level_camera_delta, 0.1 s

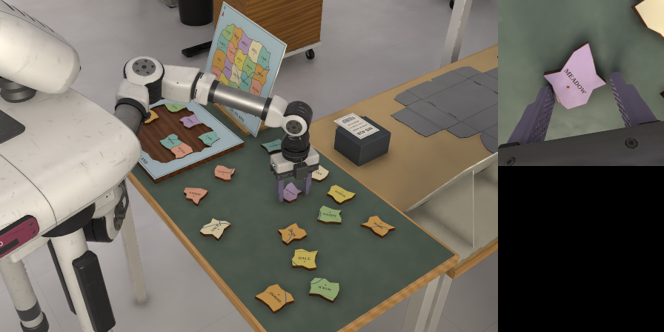R 107 957 1095, 0 100 0, 93 0 37, 61. Base. Camera 973, 0 62 78, 100 1 0

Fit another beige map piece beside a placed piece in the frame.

R500500500500500500483 B500500500
